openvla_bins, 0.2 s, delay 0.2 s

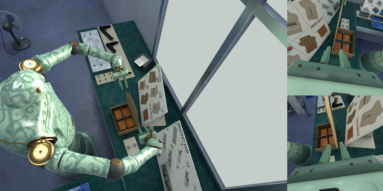R -9 221 1232, -35 -36 87, 92 -28 25, 28. L -144 -61 1376, 28 95 17, -92 31 -24, 28. Base. Camera 2177, 9 -49 -87

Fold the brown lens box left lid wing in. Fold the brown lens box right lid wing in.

128 128 128 128 128 128 65 128 128 128 128 128 128 64 128 128 128
